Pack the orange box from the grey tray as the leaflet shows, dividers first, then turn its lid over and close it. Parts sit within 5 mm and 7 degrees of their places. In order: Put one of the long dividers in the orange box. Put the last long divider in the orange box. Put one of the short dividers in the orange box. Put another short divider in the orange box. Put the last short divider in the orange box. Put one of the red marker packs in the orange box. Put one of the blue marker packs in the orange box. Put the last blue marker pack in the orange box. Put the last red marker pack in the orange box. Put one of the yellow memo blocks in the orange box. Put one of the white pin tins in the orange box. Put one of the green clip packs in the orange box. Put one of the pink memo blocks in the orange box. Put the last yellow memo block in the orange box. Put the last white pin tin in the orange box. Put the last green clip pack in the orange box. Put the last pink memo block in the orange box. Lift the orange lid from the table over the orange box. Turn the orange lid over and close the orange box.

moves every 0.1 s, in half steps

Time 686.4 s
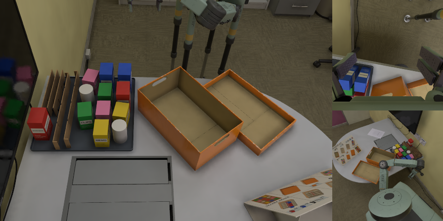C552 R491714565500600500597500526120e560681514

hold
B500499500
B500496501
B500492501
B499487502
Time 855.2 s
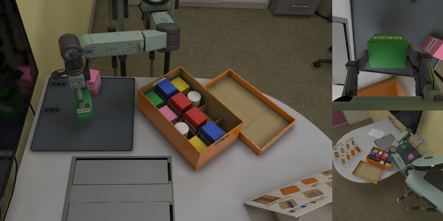C552 R437729440500600500481500598075e517684479

R529410499500498500500
R552422496499494498500
R580444493497492499500
R599466492497490499500
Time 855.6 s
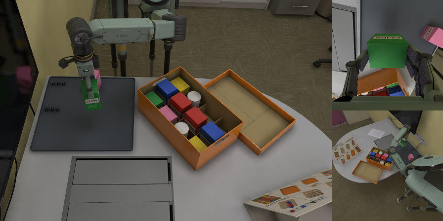C552 R449715440500600498477502597075e522677484

R613486492499490498500
R615494493499488498500
R614498491499488498500
R614498491499488498500
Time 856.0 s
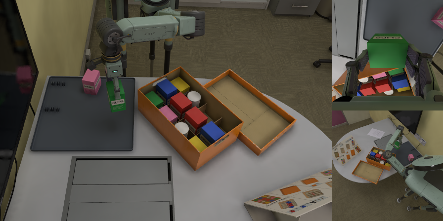C552 R473713438501600497469503595075e540676491

R614498491499488498500
R617498492496488497500
R617498492496488497500
R611498493497490499500
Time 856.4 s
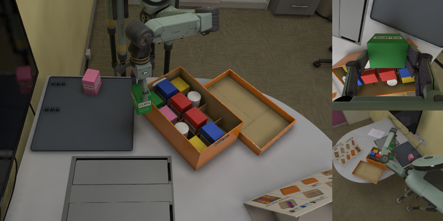C552 R497713436502600495461505592075e555677500

R612498490499490498500
R616498490498488496500
R614498491496488497500
R613496492496488497500
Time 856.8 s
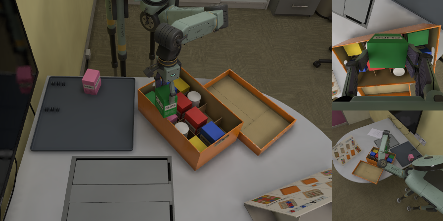C552 R521713434504600494454508588075e565679509

R615496493497488499500
R614498491499488498500
R613500492499488498500
R613498492496488497500
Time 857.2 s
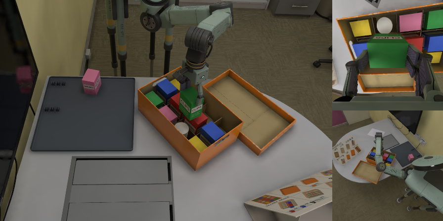C552 R545713433505600493446509584075e571681516

R617496492496488497500
R614496491496490497500
R610498491496490497500
R605500491496490497500
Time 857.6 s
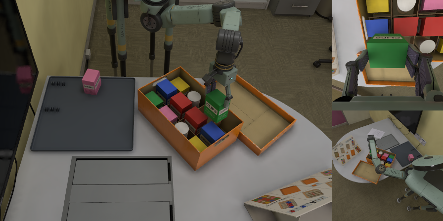C552 R568712431507599491440511579075e575683520

R584498493497490499500
R558498495
R530498498499496498500
hold
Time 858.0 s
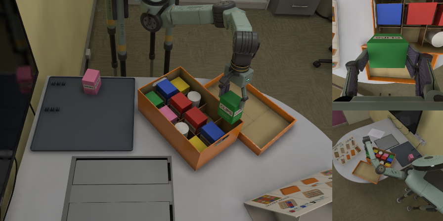C552 R579712430507599491437512577075e576684520

hold
hold
hold
R497526499
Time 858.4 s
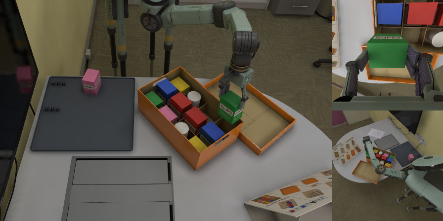C552 R579712430508599491437512576075e576684520

R497558499
R500584500
R501590502
R500590500
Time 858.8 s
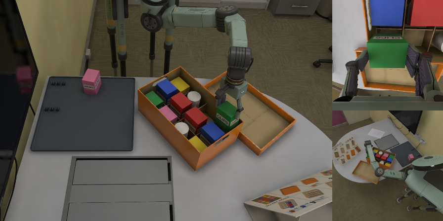C552 R579730430508599491437512577075e580691523

R500588500
R500584500
R501576502
R500558500
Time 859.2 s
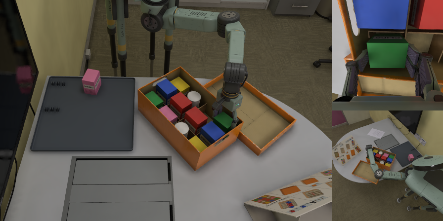C552 R579747430508599491437512576075e584699525

R500538500
R498516501
hold
hold
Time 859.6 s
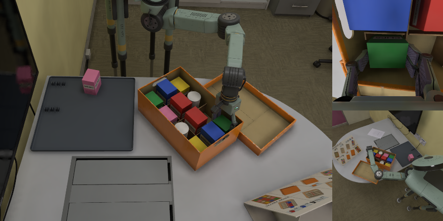C552 R579750430508599491437512577075e585702525

R500500500500500500510
R500500500500500500505
hold
hold
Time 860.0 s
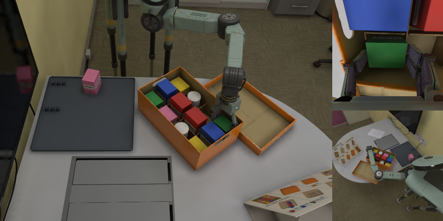C552 R579750430508599491437512577080e585702525

R500500500499500498500
R501496497492500493500
R503490496484500486500
R504486498478500484500
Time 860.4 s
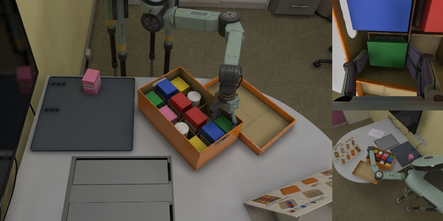C552 R579749430514598483438522575080e585701528

R502486499478500482500
R502488499478500482500
R499488498480500483500
R500486500488500490500
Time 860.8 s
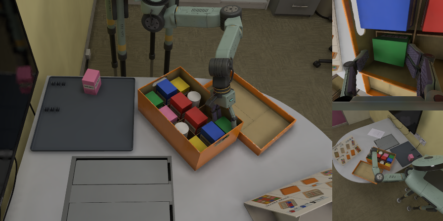C552 R579747429526592469442540571080e587699535

R500480500
R498462501
R493444504501502502500
R472436512503506501500
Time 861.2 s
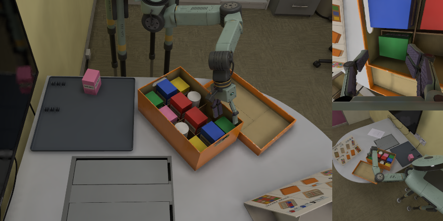C552 R578738430525591468442541571080e587695536

R447436520504510500500e490470498
R418456533507514501500
R402478541508516503500
R393496545511518504500
